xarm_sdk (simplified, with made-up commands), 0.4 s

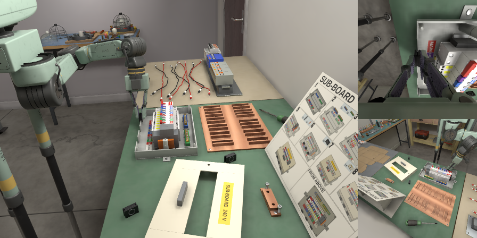R 512 118 52, -1 -21 -98, 100 0 -1, 12. Base. Camera 664 -850 527, -1 88 -47, 100 -3 -6
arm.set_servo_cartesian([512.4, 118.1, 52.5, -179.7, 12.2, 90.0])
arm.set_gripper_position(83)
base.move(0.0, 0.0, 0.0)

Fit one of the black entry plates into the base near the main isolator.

arm.set_servo_cartesian([512.8, 118.1, 45.0, -179.7, 12.1, 90.1])
arm.set_gripper_position(0)
base.move(0.2, -0.1, 0.0)
